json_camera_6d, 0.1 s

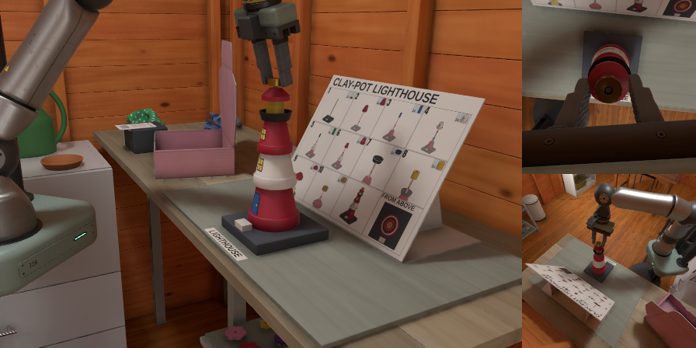R 26 -167 868, 19 88 43, 62 23 -75, 40. Base. Camera 392, 1 -96 -29
{"arm": {"position": [0.026, -0.167, 0.868], "rotation": [0.762, -0.410, 0.502, 0.618, 0.228, -0.752], "gripper": 0.040}, "base": [0.000, 0.000, 0.000]}

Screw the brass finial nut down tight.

{"arm": {"position": [0.027, -0.166, 0.869], "rotation": [0.736, -0.300, 0.607, 0.672, 0.219, -0.707], "gripper": 0.040}, "base": [0.000, 0.000, 0.000]}
